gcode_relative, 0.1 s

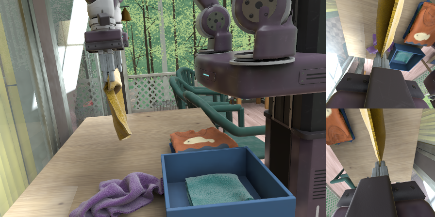R 406 -205 291, 0 0 -100, 100 0 0, 4. L 408 22 290, -1 18 -98, -100 0 1, 4. Base. Camera 307 716 373, -5 -96 -26, -99 8 -8

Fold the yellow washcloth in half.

T1 G91 G1 X1.1 Y1.4 Z0.0 A1.1 B-0.2 C3.5 S0.0
T2 G91 G1 X-1.4 Y-0.1 Z-3.0 A-0.4 B0.3 C0.0 S0.0
